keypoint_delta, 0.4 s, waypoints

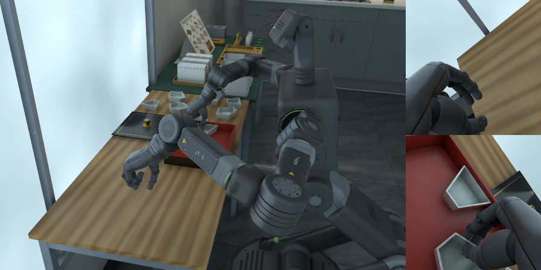R 1 727 1367, 12 99 3, -98 12 -19, 2, tips 15 37 125, 24 54 126, 7 54 126, -10 43 56, -22 42 51. L -148 631 848, 0 100 0, 98 0 -21, 23, tips 16 -28 125, 24 -66 125, 6 -66 125, -10 -41 66, -21 -39 59. Base. Camera 797, 1 49 87, 100 -2 0

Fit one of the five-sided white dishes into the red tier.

R500481501519498504482502497t500492500i500511500m500511500r500498506l500499503 L500500500496500500505500499t500500500i500500500m500501500r500500500l499500499 B500500500
